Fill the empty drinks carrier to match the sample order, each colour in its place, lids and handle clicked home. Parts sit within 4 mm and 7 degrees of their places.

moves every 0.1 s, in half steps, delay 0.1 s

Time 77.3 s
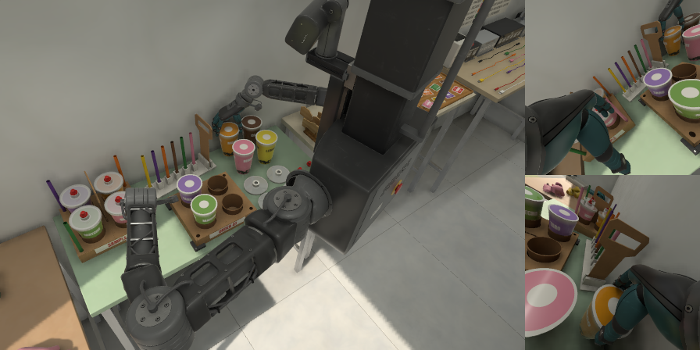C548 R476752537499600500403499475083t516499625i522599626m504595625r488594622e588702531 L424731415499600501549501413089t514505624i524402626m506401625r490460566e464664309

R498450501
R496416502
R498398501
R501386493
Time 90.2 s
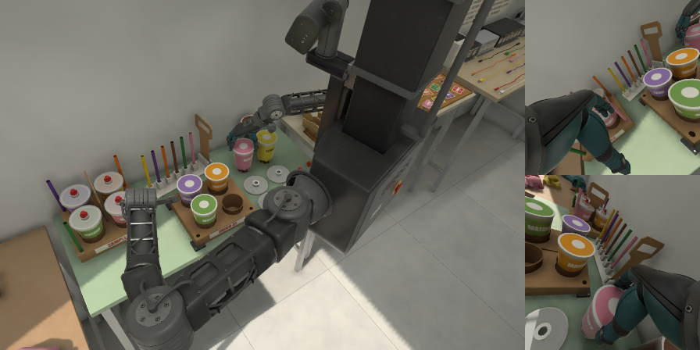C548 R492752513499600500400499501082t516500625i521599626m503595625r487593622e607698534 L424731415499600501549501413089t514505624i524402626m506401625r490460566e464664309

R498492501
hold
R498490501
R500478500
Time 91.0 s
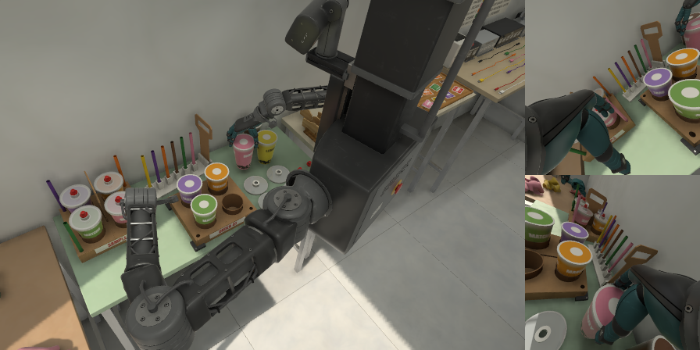C548 R493744512499600500400499501082t516500625i521599626m503596625r487593621e607696535 L423731415499600501549501413089t514505624i524402626m506401625r490460566e464664309

R534460411e505496502
R527464403498500501500t499535498m502484499e488502499
R512462400
R492462399
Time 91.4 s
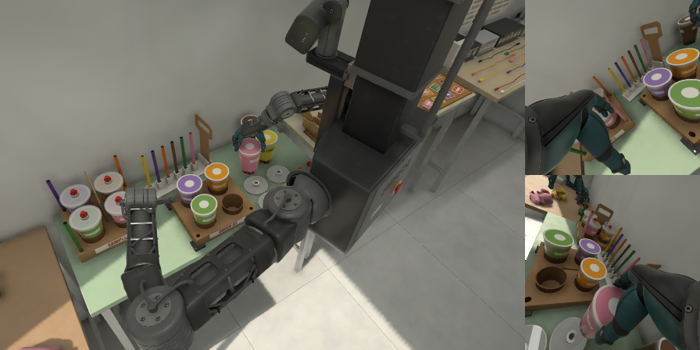C548 R500736495499600500400499501082t516500625i521599626m504596625r487593621e607695535 L424731415500600501549501413089t514505624i524402626m506401625r490460566e464664309

R471462403
R452464410497500499500
R442468415
R443484417e395516465
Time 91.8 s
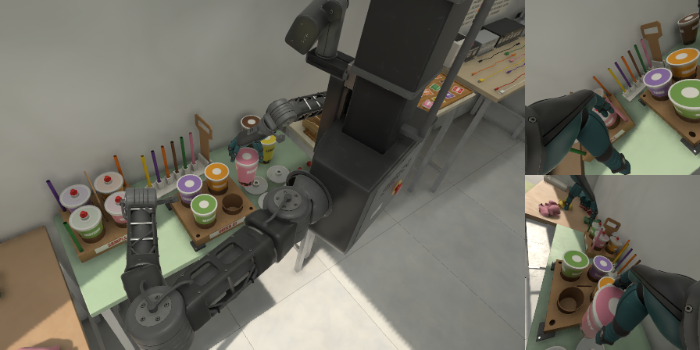C548 R496728474499600499400499501082t515500625i522599626m504596626r487593621e591701532 L424731415499600501549501413089t514505624i524402626m506401625r490460566e464664309

R451504420e411516462
R468520437e445520467
R484524459i498482503r501496501e473518478
R495518482e493510490
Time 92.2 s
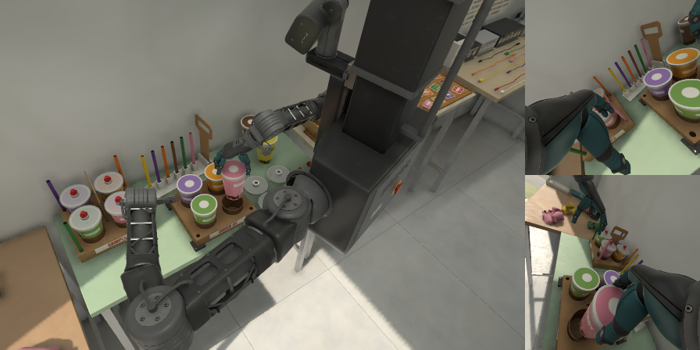C548 R486729458499600498400499501082t515500625i522599626m505596626r487593621e573705524 L423731415499600500549501413089t514505624i524402626m506401625r490460566e464664309

Rt501534498i498481503r501494500e499502498
hold
hold
Rt501536498m500485499r501500500
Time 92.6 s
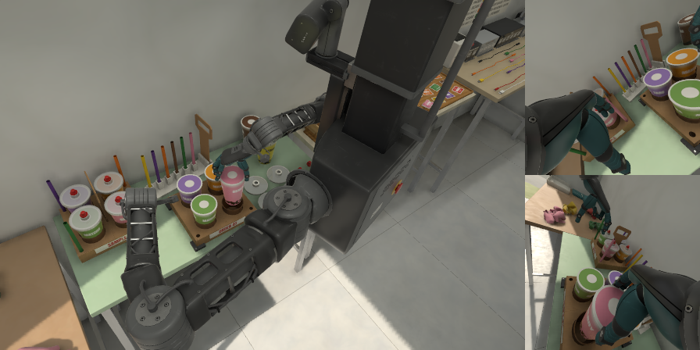C548 R486731456499600498400499501082t515499625i521599626m505595626r487592622e572706523 L424731415499600501549501413089t514505624i524402626m506401625r490460566e464664309

R500498500
R497510499
R496524497t501535498r500495500
R496540497
R499548498
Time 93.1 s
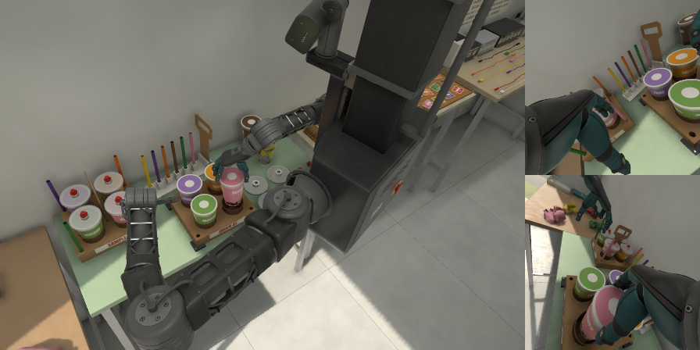C548 R485734456499600498400499501082t515500625i521599626m504595626r488593622e573707523 L424731415499600501549501413089t514505624i524402626m506401625r490460566e464664309

R500552500r501499500
R500550500
R500546500
R500534500r500497501
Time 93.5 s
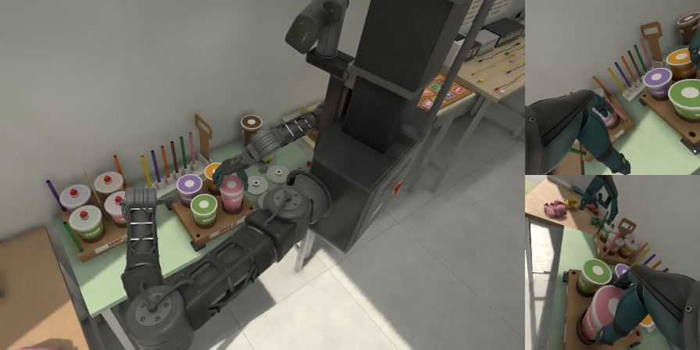C548 R485745455499600498400499501082t515500625i521599626m504595626r487593622e576711521 L424731415499600501549501413089t514505624i524402626m506401625r490460566e464664309

R500518500
Rr500495500
hold
hold
